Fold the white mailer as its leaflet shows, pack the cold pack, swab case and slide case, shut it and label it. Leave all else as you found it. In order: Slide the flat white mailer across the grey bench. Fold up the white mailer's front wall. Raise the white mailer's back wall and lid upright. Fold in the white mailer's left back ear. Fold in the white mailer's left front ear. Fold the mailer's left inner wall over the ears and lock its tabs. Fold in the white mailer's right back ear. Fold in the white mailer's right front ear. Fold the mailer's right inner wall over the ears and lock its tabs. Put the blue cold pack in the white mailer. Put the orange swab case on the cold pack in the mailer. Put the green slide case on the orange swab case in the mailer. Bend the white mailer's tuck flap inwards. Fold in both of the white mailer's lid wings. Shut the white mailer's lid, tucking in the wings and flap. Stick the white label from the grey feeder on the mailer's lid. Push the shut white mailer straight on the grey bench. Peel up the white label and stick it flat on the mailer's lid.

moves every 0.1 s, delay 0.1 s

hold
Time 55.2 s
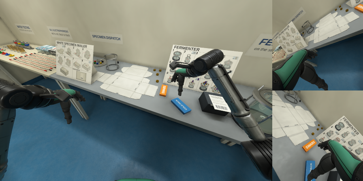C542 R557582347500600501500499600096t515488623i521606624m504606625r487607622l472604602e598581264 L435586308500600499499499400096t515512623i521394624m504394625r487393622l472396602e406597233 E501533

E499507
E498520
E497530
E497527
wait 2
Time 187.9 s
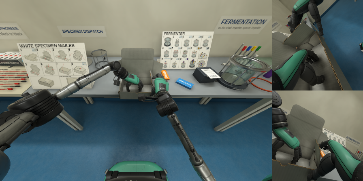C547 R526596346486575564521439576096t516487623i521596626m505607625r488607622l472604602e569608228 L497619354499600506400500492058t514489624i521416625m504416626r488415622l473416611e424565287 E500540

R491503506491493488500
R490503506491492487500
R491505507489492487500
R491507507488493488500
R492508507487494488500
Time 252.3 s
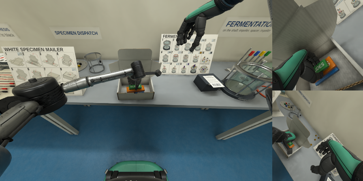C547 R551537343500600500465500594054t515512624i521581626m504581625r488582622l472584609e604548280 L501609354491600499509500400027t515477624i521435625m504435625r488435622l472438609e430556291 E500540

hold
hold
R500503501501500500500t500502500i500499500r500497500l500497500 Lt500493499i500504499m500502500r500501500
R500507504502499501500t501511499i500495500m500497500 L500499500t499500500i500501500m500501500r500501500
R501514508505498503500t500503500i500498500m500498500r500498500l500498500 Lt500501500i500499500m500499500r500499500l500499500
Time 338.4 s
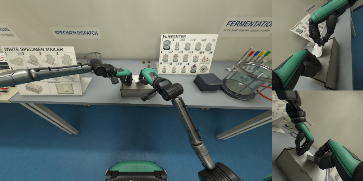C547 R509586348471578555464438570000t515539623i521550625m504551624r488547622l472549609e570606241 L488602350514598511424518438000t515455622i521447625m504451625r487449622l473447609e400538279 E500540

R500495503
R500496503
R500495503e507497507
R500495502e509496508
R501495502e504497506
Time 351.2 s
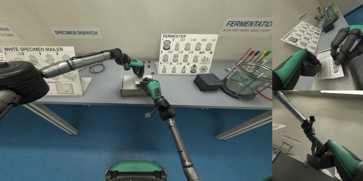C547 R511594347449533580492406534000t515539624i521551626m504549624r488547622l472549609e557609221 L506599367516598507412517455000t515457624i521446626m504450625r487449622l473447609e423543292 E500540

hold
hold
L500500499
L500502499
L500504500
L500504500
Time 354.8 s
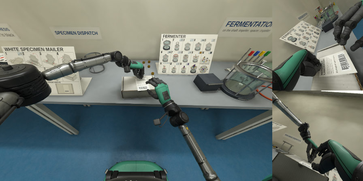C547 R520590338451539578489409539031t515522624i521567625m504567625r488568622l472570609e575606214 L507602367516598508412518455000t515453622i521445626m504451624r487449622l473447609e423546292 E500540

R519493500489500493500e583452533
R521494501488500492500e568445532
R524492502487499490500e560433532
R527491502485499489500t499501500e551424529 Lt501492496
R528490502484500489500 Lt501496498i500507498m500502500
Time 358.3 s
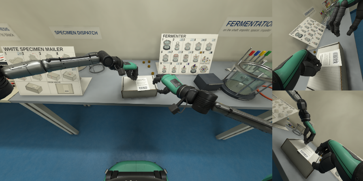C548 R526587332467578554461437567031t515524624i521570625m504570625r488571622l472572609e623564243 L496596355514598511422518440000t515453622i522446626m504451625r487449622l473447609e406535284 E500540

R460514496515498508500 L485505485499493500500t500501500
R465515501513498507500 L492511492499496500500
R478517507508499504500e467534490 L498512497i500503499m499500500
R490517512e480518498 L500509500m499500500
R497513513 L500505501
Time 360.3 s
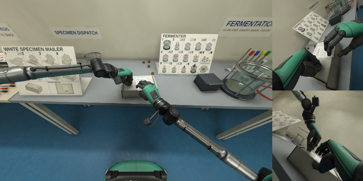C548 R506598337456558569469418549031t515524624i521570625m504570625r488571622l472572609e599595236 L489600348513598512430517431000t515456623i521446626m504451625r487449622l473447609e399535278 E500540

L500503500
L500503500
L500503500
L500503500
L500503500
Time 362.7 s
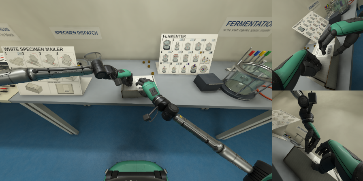C547 R506597341456558569469418549034t516521625i521570625m504570625r488571622l472572609e599594241 L489602348513598512430518431000t515454622i522446626m504451624r487449622l473447609e399536279 E500540

R500495503t499507499
R500501500
R499503498t500503500
Rt500499500
Rt500497500
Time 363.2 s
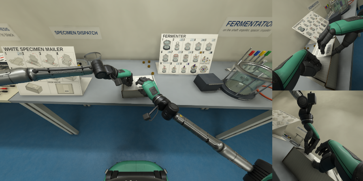C547 R506596341456558569469418549028t515527624i521570625m504570625r488571622l472572609e599594242 L489602348513598512430518431000t515453622i522446626m504450624r487449622l473447609e399536279 E500540

Rt500498500
hold
hold
R500498501
R500496501
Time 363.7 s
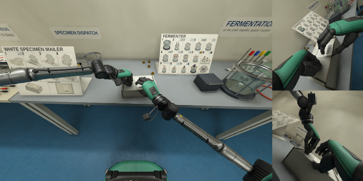C547 R505596341456558569469418549031t515524624i521570625m504570625r488571622l472572609e599594242 L489602348513598512430518431000t515453622i522446626m504450624r487449622l473447609e399536279 E500540

R500495502
R500495503
R500496504
R501498504
R503499504
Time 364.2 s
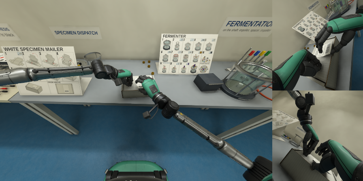C547 R505594343456558569469418549031t515524624i521570625m504570625r488571622l472572609e599592244 L489602348513598512430518431000t515453622i522446626m504450624r487449622l473447609e399536279 E500540

R504499504
R504499503
R504500502
R505500502
R505500502
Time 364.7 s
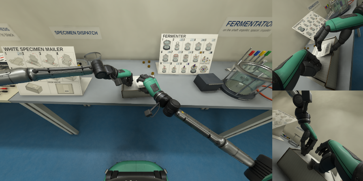C547 R507593344456558569469418549031t515524624i521570625m504570625r488571622l472572609e600592244 L489602348513598512430518431000t515453622i522446626m504450624r487449622l473447609e399536279 E500540

R505500502
R505500502
R506500502
R505500502
hold
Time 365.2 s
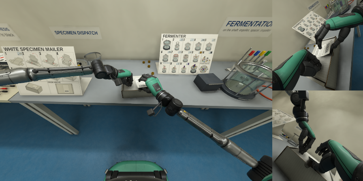C547 R510593345456558569469418549031t515524624i521570625m504570625r488571622l472572609e602591244 L489602348513598512430518431000t515453622i522446626m504450624r487449622l473447609e399536279 E500540

hold
R500500500i500499500r500499500l500499500
Rt500505500i500495500m500496500r500495500l500495500
R501501500i500495500r500495500
R501502500i500494500m500496500r500495500l500495500
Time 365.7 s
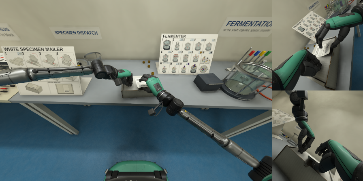C547 R511593345456558569469418549026t515526624i521567626m504568625r488568622l472569610e602591244 L489602348513598512430518431000t515453622i522446626m504450624r487449622l473447609e399536279 E500540

R501503500t500504500i500494500m500496500r500495500l500494500
Rt500504500i500494500m500496500r500495500l500494500
R500502500i500494500m500496500r500495500l500494500
R500502500t500504500i500494500m500496500r500495500l500494500
R501502500t500504500i500494499m500496500r500495500l500494500
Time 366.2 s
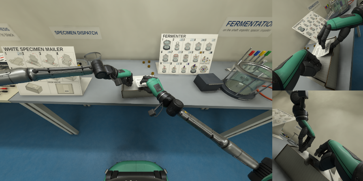C547 R511595345456558569469418549013t515532624i521558626m504562625r488560622l472561610e602591243 L489602348513598512430518431000t515453622i522446626m504450624r487449622l473447609e399536279 E500540

R501502500t500504500i500494499m500496500r500495500l500494500
R501502499t500504500i500495500m500496500r500494500l500495500
R501502499t500504500m500496500r500495500
R501502499t500505500i500499500m500496500
R501503499t500506499m500495500
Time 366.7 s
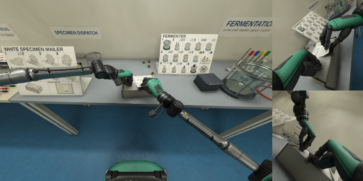C547 R512596345456558569469418549002t515537625i521552626m504555625r488552622l472553610e601592241 L489602348513598512430518431000t515453622i522446626m504450624r487449622l473447609e399536279 E500540

Rt500504499i500497499m500501500r500499500l500499500
R500501500t500506498i499492498m500500499r500496500l500496500
R500500500501500500500t501511496i499489496m500499499
Rt501515495i499488496
Rt501516494i499491496m500498499
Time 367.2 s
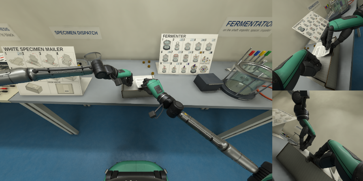C547 R512596345456557569469418548000t515538625i521551626m504553624r487548622l472550610e601593240 L489602348513598512430518431000t515453622i522446626m504450624r487449622l473447609e399536279 E500540

Ri499492497
Rt501514495i499490496
Rt501512495
Ri498488495
hold
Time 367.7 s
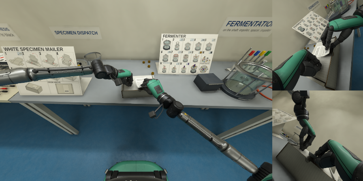C547 R512596345456557569469418548000t516540624i522552626m504551623r488547622l472549610e600593240 L489602348513598512430518431000t515453622i522446626m504451624r487449622l473447609e399536279 E500540

R501498500500500501500
R502495500500500502500
R502494501500500503500
R503494501500500503500
R503494501501500502500
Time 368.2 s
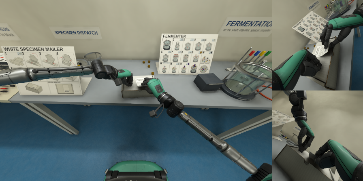C548 R512595345454556569472417548000t515540624i520552626m504551623r488547622l472549610e600594239 L489602348513598512430518431000t515453622i522446626m504450624r487449622l473447609e400536279 E500540

R500501500500500500500
Rt500512496i500489496 L499504500
R501502499500500499500
R501500500
Rr501497498
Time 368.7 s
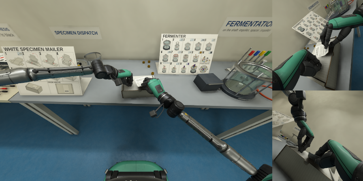C547 R512595345454555569473417548000t515541624i520551626m504552624r487547622l472549610e599594239 L489602348513598512429518431000t515453622i522446626m504451624r487449622l473447609e399536279 E500540

Rm501497498r500498499
R500500501t500507498i500493497m500498499
R501498502500500501500m500498499
R501496503500500502500
R500495503501500503500t501507498
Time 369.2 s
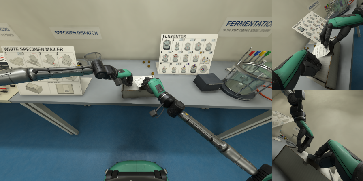C547 R513594345453555569473416548000t515540624i521551625m504553624r487545621l472549610e599594239 L489602348513598512429518431000t515453622i522446626m504451624r487449622l473447609e399536279 E500540

R500495503501500503500
R500496503500499502500
R501495503500499502500
R501495503500500502500
R500496503500500502500
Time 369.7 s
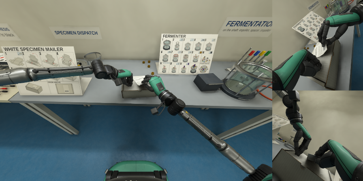C547 R513591347450552569477415547000t515540624i521551625m504553624r487545621l472549610e598595239 L489602348513598512429518431000t515453622i522446626m504451624r487449622l473447609e399536279 E500540

R500495503501500502500
R500495503501500502500
R500496503500500503500
R500495503500500503500i500494498m500497499
R500495503500500502500
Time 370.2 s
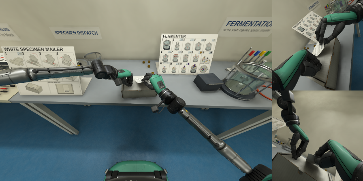C547 R513589348448549570481414546000t515540624i521551625m504553624r487545621l472549610e596596239 L489602348513598512429518431000t515453622i522446626m504451624r487449622l473447609e399536279 E500540

R500495503500500502500
R500496503500500502500
R499495503501500502500
R499495502501500502500
R499495502500500502500m501497498
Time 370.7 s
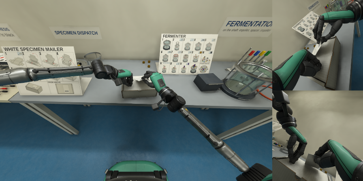C547 R513586349446547570484413546000t515540624i522551626m504553624r487545621l472549610e595597240 L489602348513598512429518431000t515453622i522446626m504451624r487449622l473447609e399536279 E500540

R500495503500499502500
R500495503500499502500
R500495503500500502500
R499495502500500502500
R499495502501500502500
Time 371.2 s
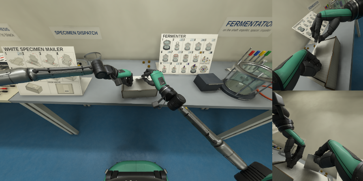C547 R512583350443544570487412546000t515540624i522551626m504553624r487545621l472549610e594597241 L489602348513598512429518431000t515453622i522446626m504451624r487449622l473447609e399536279 E500540

R499495503
R499496503500500501500
R499495503500500502500
R499495503500500502500
R499495502500500502500
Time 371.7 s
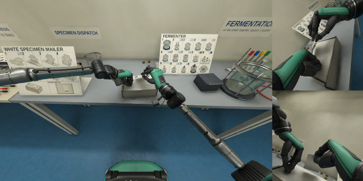C547 R512580352442542570490411545000t515540624i522551626m504553624r487545621l472549610e593597242 L489602348513598512429518431000t515453622i522446626m504451624r487449622l473447609e399536279 E500540

R499496502
R499496503500500502500
R499495503
R499496503500500501500
R500498502
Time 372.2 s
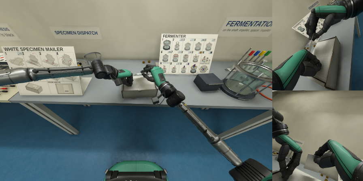C547 R511578353441540570492411545000t515540624i522551626m504553624r487545621l472549610e592598243 L489602348513598512429518431000t515453622i522446626m504451624r487449622l473447609e399536279 E500540

hold
R500500500
Rt502507498m500496498
hold
hold
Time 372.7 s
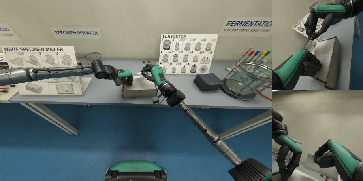C547 R511577353441540570492411545000t516540624i522551626m504553624r487545621l472549610e592597243 L489602348513598512429518431000t515453622i522446626m504451624r487449622l473447609e399536279 E500540

hold
R499501501
hold
hold
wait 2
Re503498502
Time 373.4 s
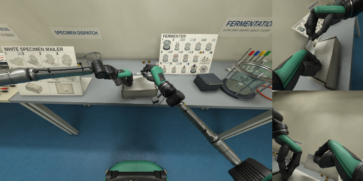C547 R511578353441540570492411545000t516540624i522551626m504552624r487545621l472549610e592598243 L489602348513598512429518431000t515453622i522446626m504451624r487449622l473447609e399536279 E500540

Re506496503
Re506495503
R499501501500501500500e502498501
R498502501500504500500e496503499
R497504501500508500500e489508495
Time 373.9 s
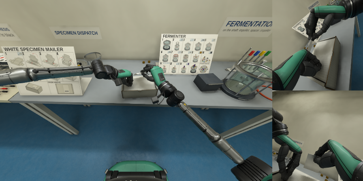C547 R511578353441540570493411545000t516540624i522551626m504552624r487545621l472549610e593596244 L489602348513598512429518431000t515453622i522446626m504451624r487449622l473447609e399536279 E500540

R496506501500512501500e481513492
R495507501500513501500e476514491
R494507501500512500500e475513491
R496507501500508500500
R498508500500504500500
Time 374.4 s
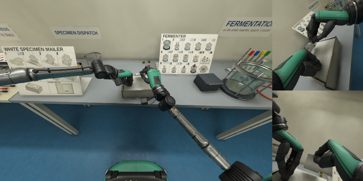C547 R510581354456539581503411545000t516540624i522551626m504552624r487545621l472549610e584602241 L489602348513598512429518431000t515453622i522446626m504451624r487449622l473447609e399536279 E500540

R499508500500502500500
R500508501
R501508499501500500500e492504492
R500510496503500500500e488506486
R500512495504500500500e487506485
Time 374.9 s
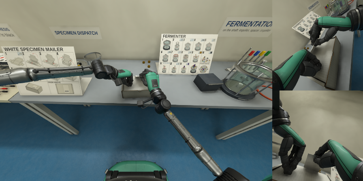C547 R510585354459539583505410544000t516540624i522551626m504552624r487545621l472549610e578605236 L489602348513598512429518431000t515453622i522446626m504451624r487449622l473447609e399536279 E500540

R500513494504500500500e490504486
R500513494504500500500e502500494
R500513495504500500500e516495504
R500511496504500501500e519494508
R501510497503500501500e514495507
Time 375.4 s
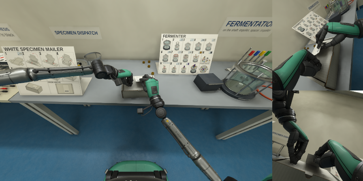C547 R510591351459532585505407537000t516540624i522551626m504552624r487545621l472549610e577606232 L489602348513598512429518431000t515453622i522446626m504451624r487449622l473447609e399536279 E500540

R500506498502500500500e508497504
Re503499502
hold
hold
hold
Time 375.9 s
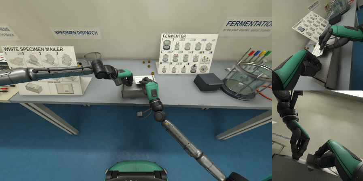C547 R510594349459529586505406534000t516540624i522551626m504552624r487545621l472549610e581604234 L489602348513598512429518431000t515453622i522446626m504451624r487449622l473447609e399536279 E500540

hold
Rt500501500i500503501m500503500r500503500l499503500
Rt500501500i499503501m501503500
Rt500499500i499503501m501503500r500503500
Rt500499500i499503501m501503500r500503500l500503500
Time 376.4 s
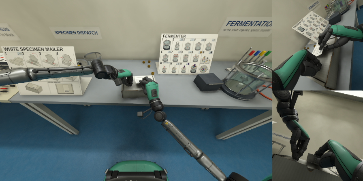C547 R510594349459529586505406534000t516540624i521554627m505555624r487548621l472551610e581604234 L489602348513598512429518431000t515453622i522446626m504451624r487449622l473447609e399536279 E500540

Ri500503501m500503500r500503500l500503500
Ri501503501m499503500r500503500
Ri501503501m499503500r500503500l500503500
Ri501503501m500503500r501503500
Rm500503500r501503500l500503500
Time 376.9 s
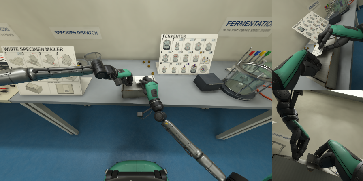C547 R510594349459529586505406534004t516539624i522558628m504559624r488552621l472555610e581604234 L489602348513598512429518431000t515453622i522446626m504451624r487449622l473447609e399536279 E500540

Ri500503501m500503500r501503500l500503500
Rm500503500r500503500l500503500
Rm500503500r500503500l500504500
Ri501503500m500504500r500503500l500504500
R500500500m500504500r500503500l500505500
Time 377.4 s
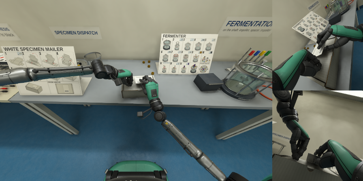C547 R510594349459529586505406534008t516539624i522561628m505564624r488557621l472560610e581604234 L489602348513598512429518431000t515453622i522446626m504451624r487449622l473447609e399536279 E500540

R500500498i500503500m500504500r500503500l500505500
R500500497i500503500m500504500r500503500l500505500
R500501498i500503500m500504501r500503500l500505500
R500501498i500503500r500504500l500505500
R500500498i500503500r500504500l500505500
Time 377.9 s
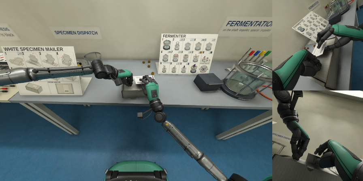C547 R510594348459529586506406534014t516539624i523566628m505571624r488562621l472568610e581604233 L489602348513598512429518431000t515453622i522446626m504451624r487449622l473447609e399536279 E500540

R500500499t500501500i501503500r500504500l501505500
Ri501503500r499505501l501505500
Rr499505501
Rr499505500
Rr500504500 L499503500
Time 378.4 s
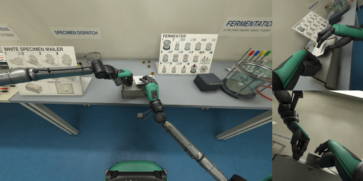C547 R510594348459529586505406534016t516540624i523570628m505571624r488569622l473576610e582604233 L489602348513598512429518431000t515453622i522446626m504451624r487449622l473447609e399536279 E500540

R500500502r500504500 L499499500
R500501503 L499493500
R500501502 L501487504500502501500
R501501502 L504485509499506502500
L507488517498510503500
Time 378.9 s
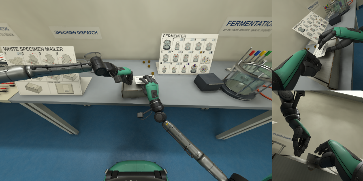C548 R510594348459529586505406534016t516540624i523570628m505571624r487574622l473576610e582604233 L490598349512599511428516433000t515453622i522446626m504451625r487449622l473447609e400535279 E500540

L510492524498514503500
L511494527498516503500
L512494527498516504500
L517496522498513503500t501494498i499507497m500502499
L522498516499509502500t500501500i499503499m499500500
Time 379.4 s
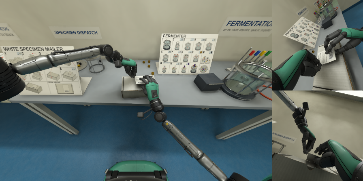C548 R510594349459529586505406534016t516540624i523570628m505571624r487574622l473576610e582604233 L495595362508600504412509453000t515454622i522446626m504451625r487449622l473447609e413537287 E500540

L526500509500505501500t500501500e530501511
L528502504t500501500i500503499e525499508
L520508502
L510513501m501500500
L503512501
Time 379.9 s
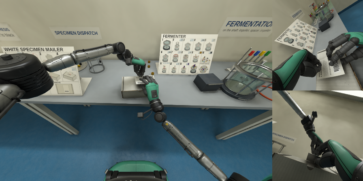C547 R510595349459529586505406534016t516540624i523570628m505571624r487574622l473576610e582604234 L507597366507600502409507459000t515456623i522447626m503450625r487449622l473447609e428539294 E500540

L501509499
L500505499
hold
hold
hold
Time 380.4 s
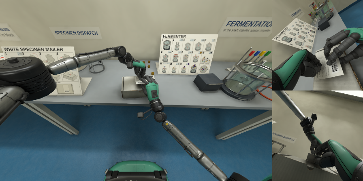C547 R510595349459529586505406534016t516540624i523570628m505571624r487574622l473576610e582604234 L507601366507600503409507459000t515456623i522447626m504450625r487449622l473447609e429542294 E500540

hold
hold
R500499499
hold
hold
hold
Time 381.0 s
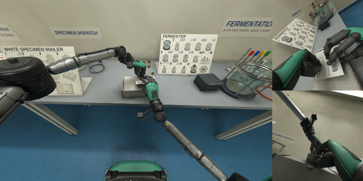C547 R510595349459529586505406534016t516540624i523570628m505571624r487574622l473576610e582604233 L508601366507600503409507459000t515456623i522447626m504450625r487449622l473447609e429542294 E500540

L500500500
L500502500
L500504500
L500504500
L500505500t500497499m500501500
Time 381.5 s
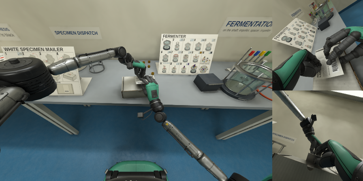C547 R510595349459529586505406534016t516540624i523570628m505571624r487574622l473576610e582604233 L507601366507600503409507459000t515456623i522447626m504450625r487449622l473447609e429542294 E500540

Li499503499
L500505500t501492497i499506498m500502499
Lt501489496i499508497m500503499
hold
Li499508497
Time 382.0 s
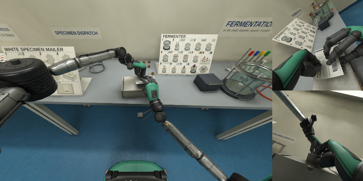C547 R510595349459529586505406534016t516540625i523570628m505571624r487574622l473576610e582604234 L508602367507600503409508459000t515455623i522447625m504452624r487449622l473447609e429542294 E500540

L499506499
Lt502490496
hold
hold
L499501499
